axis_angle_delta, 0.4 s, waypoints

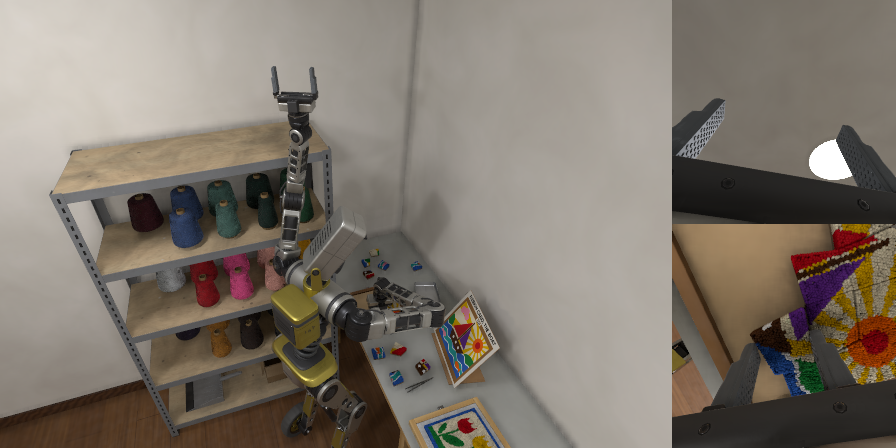R 367 -17 50, 11 20 -97, 86 -51 -1, 50. L 111 142 1155, -8 -5 100, -58 81 -1, 110. Base. Camera -607 -902 1473, 52 63 -58, 76 -65 -3

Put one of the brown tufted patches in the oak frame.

right position: -0.2 -0.1 -1.0; rotation: -0.45 -0.89 0.01 7.7; gripper: 4.6
left position: 0.0 0.0 0.0
base: 0.0 0.0 0.0
